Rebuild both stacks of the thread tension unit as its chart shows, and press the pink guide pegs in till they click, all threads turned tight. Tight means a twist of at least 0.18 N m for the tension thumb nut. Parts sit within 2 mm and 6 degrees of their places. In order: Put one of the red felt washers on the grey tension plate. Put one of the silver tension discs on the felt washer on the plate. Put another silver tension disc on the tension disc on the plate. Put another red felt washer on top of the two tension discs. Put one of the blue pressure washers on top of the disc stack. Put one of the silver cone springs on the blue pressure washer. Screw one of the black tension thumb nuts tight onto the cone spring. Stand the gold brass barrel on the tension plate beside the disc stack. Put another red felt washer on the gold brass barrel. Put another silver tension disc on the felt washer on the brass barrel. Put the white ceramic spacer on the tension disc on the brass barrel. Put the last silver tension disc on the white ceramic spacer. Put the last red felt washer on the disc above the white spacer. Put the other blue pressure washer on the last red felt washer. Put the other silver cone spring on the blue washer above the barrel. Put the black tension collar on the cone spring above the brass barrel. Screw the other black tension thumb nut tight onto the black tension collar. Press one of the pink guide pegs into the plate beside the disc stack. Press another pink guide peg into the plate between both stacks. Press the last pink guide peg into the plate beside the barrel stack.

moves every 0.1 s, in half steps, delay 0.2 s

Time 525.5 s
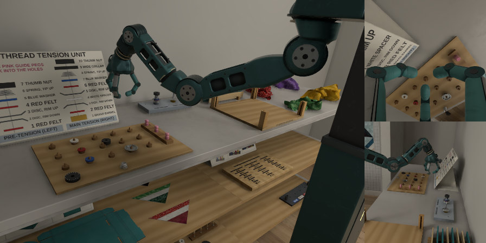C522 R448583485500600500583500443033t500475637i522513636m478512636e514562458

R444498410501478502500
R444500410499480503500
R443500408498482501500
R443502408500480500500
R444506410501480502500
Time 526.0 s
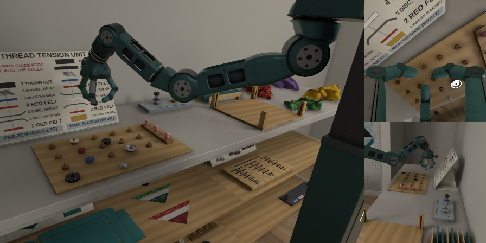C522 R433583461500600500592500460033t500475637i522513636m478512636e508556446

R456530426499484503500
R471564452
R485582479498498501500
R494572494
R498546501
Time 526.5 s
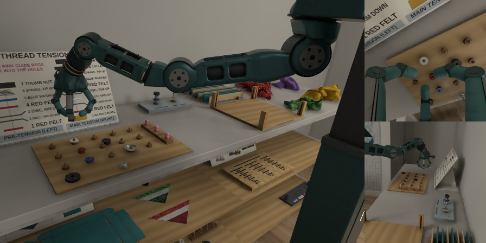C522 R421592442501600500596499472033t500475637i522513636m478512636e503546435

R501522502
R501504502
hold
hold
hold
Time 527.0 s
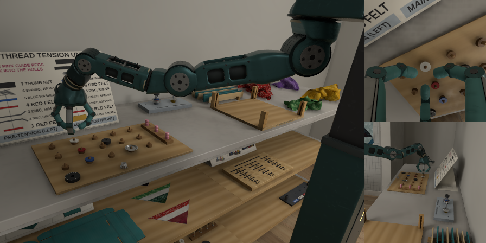C522 R421600442500600500596500472033t500475637i522513636m478512636e504548435

R500516500
R500532500
R502540499
R500538500
R500530500
R500518500
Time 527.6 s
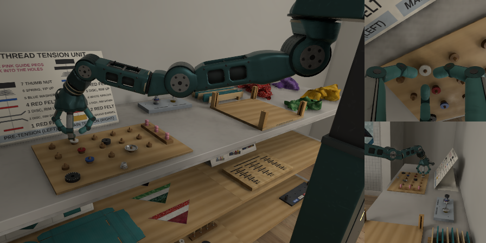C522 R421605442500600500596500472033t500475637i522513636m478512636e504549435

R500508500
R500504500
hold
hold
Rt500503500i498499500m502499500
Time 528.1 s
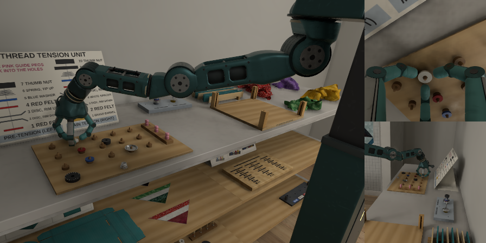C522 R421610442500600500596500472033t500475637i522513636m478512636e504549435

Rt500505500i496498500m504498500
Rt500505500
Rt500504500i496498500m504498500
Rt500503500i496498500m504498500
Rt500503500i496498500m504498500
Rt500499499i499499499m501499499
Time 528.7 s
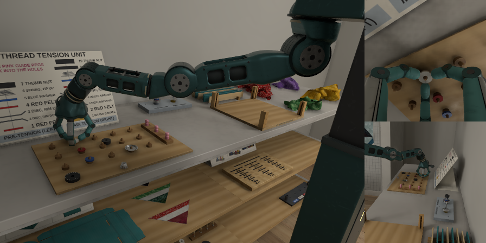C522 R421610442500600500596500472024t500480637i518510636m482510636e504549435

Rt500501498i496498497m504498497
Rt500502498
hold
Ri496497497m504497497
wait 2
R500490500
R500476500
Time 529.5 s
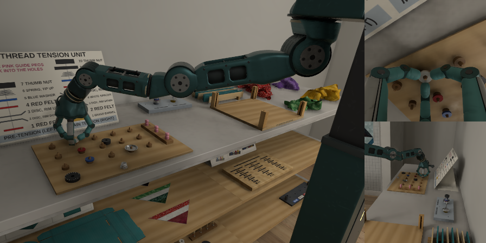C522 R421610442500600500596500472021t500481636i516510636m483510636e504549435

R500456500t500502498
R500438500
R500414500
R504400507
R521412532500506500500
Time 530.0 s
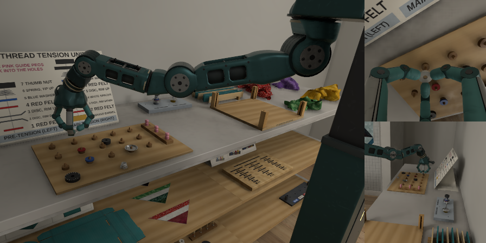C522 R421602442500600500596500472021t500481636i516510636m484510636e504549435

R537438559500512500500
R551470582499518498500
R556490595501520497500
R560502597501522497500
R559500595499522498500
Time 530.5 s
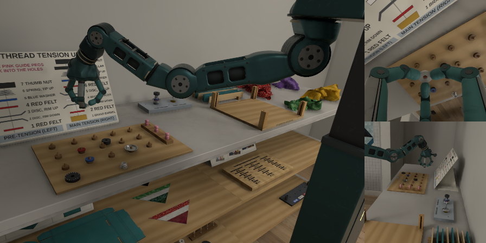C522 R429582455499600500593501463021t500481635i516509636m484510636e505551440

R559500595499522498500
R560500597502522499500
R560502597502524499500
R559502595499524498500
R558500594499524498500
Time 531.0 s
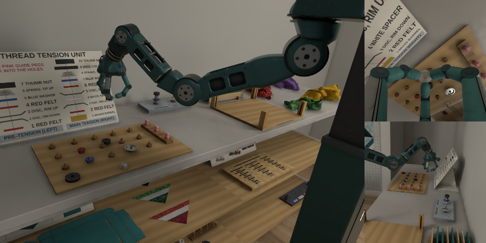C522 R445582481499600500583501445021t500481635i516509636m484510636e512561453

R559500595502524499500
R559500595502524499500
R559500595500524500500
R559500595500524500500
R559500595500524500500
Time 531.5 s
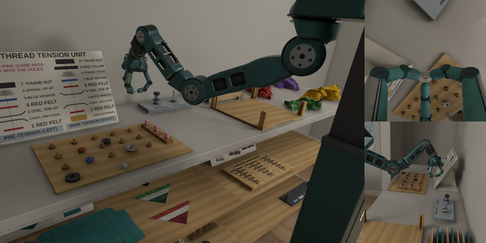C522 R461583506500600500569500428021t500481635i516509636m484510636e519564466

R559500595502524499500
R558498594502524499500
R558498594500522500500
R559500595500522500500
R559500595502522499500
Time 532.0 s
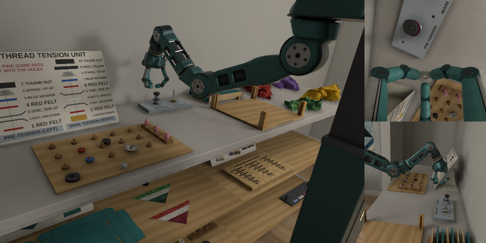C522 R475583529500600500553500415021t500481635i516509636m484510636e526562480

R559498595502522499500
R559500595500522500500
R556500590501522502500
R547500575503518501500
R533498555502512499500
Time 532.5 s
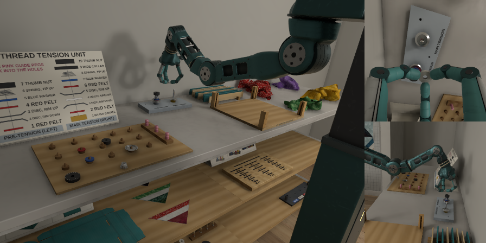C522 R490583555500600499535499406021t500481635i516509636m484509636e534553493

R517498529
hold
hold
hold
hold
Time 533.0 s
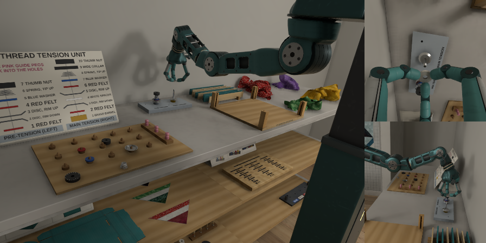C522 R498583567500600499526499403021t500481635i516509636m484509636e538546499

R500502500
hold
Re502496499
Re502490496
Re502486496
R500502500e502484496
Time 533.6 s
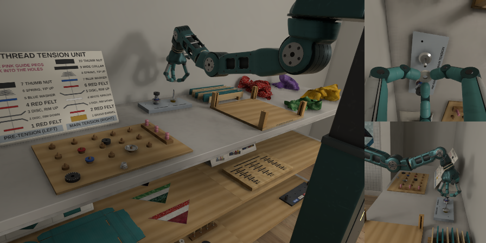C522 R498583567500600500526500403021t500481635i516509636m484509636e538546499

Re502484496
R498498501e502488496
R500500500e501494497
Re502498499
hold
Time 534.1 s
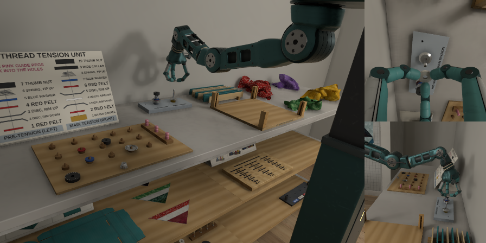C522 R498583567500600500526500403021t500481635i516509636m484509636e539542498

hold
R500510500
R500522500
R499530498
R500528500
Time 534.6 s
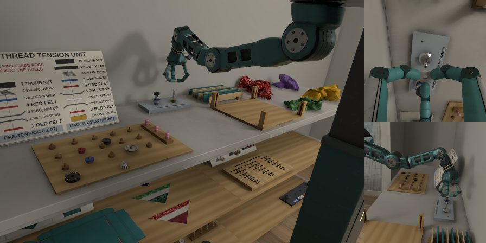C522 R498583567500600500526500403021t500481635i516509636m484509636e539542498

R500528500
R502528499
R500526500
R500522500
R500524500
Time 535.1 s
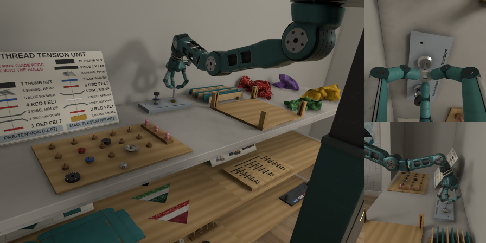C522 R498592567500600500526500403021t500481635i516509636m484509636e540545497

R500528500t500502500i495497497m505497497
R500530500
R500528500
R500530500
R500528500
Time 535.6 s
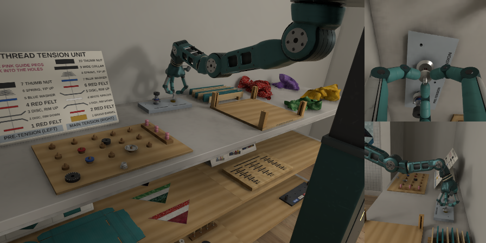C522 R498599567500600500526500403021t500481636i516509636m484509636e540546496

R500518500
R500508500
Rt500502498
hold
hold
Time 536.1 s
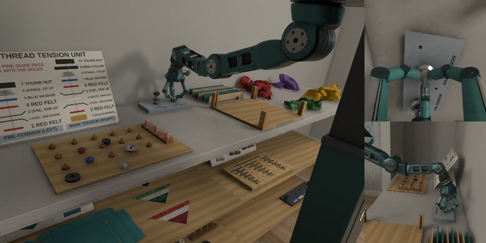C522 R498604567500600500526500403021t500481636i516509636m484509636e540547496

Rt500502499i497498498m504498498
Rt500501500i499499499m501499499
Rt500499500i501500500m499500500
Rt500498500i501501500m499501500
Rt500497500i502501500m498501500
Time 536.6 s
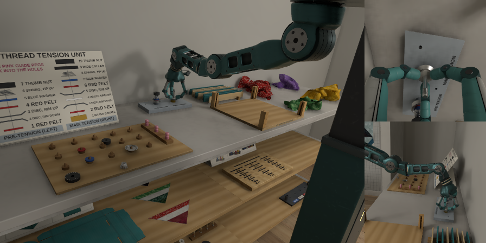C522 R498604567500600500526500403021t500481636i516509636m484509636e540547496

Rt500495500i505503500m495503500
hold
Rt500497500
hold
hold
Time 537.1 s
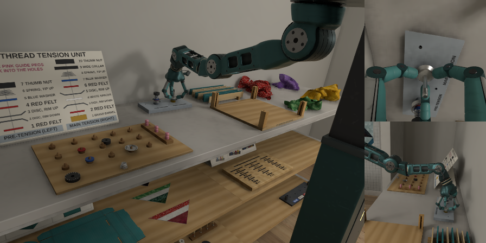C522 R498604567500600500526500403032t500476636i521512636m479512636e540547496

R500496500
R500472500
R500444500
R499416498
R498404489t500497500i503501500m498501500
R491426457500498500500t500494500i506503500m494503500
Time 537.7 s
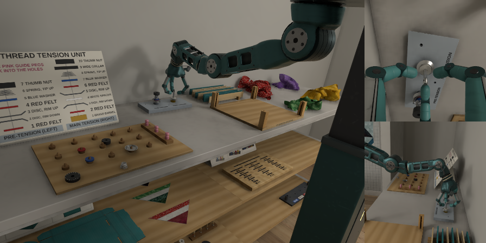C522 R498596567500600500526500403034t500475636i522513636m478513636e540547496

R483460420500494500500t500494500
R476486398499490498500
R475496391499490498500
R474504390497490499500
R476504389497488499500
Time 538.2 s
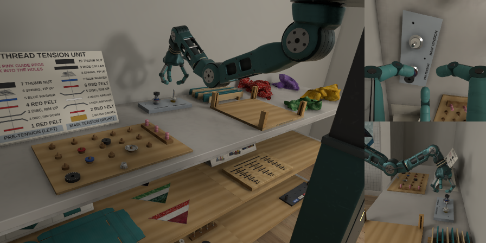C522 R495582553499600501530501405046t500469636i527516636m473516636e538554490

R477502390497488499500
R475502391499486498500
R474504390499486498500
R474504390496484498500
R474502390497484499500
